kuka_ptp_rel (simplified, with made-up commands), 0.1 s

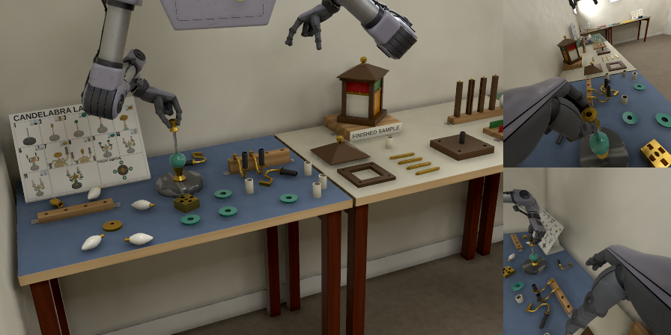R joints 4 47 129 82 -83 -6, 395 -255 439, -21 25 -95, 66 75 5, 96, tips 15 -12 123, 26 105 124, 5 106 125, -11 40 66, -27 38 60. L joints -18 17 119 59 -86 -37, 282 189 230, -29 -26 -92, -57 82 -4, 11, tips 16 -33 124, 22 -61 126, 5 -57 125, -12 -43 56, -28 -41 51. Torso joints 772. Base. Camera -1501 -37 831, 92 -1 -40, -3 -100 -5

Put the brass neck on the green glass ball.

L: PTP_REL {A1 1.02, A2 -1.06, A3 -4.65, A4 -0.32, A5 1.09, A6 -3.15}
L: GRIP(0.0)
